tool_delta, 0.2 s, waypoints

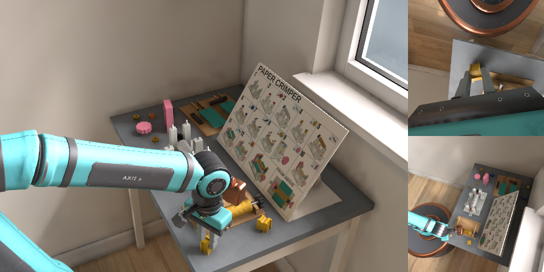R 6 866 722, 0 100 0, -79 0 61, 23. Camera 903, 0 60 80, 100 0 0

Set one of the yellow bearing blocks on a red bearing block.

R492506460500501499477
